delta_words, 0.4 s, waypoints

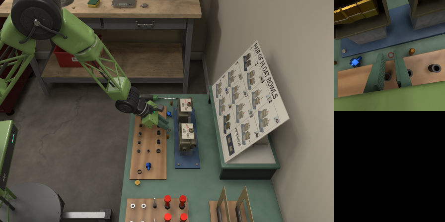R 12 957 761, 69 73 0, 1 0 -100, 20. Base. Camera 1866, 1 75 67, 100 -1 0

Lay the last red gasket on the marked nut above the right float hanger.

R right 2 near 1 tipaway 10 cw 20 B500500500
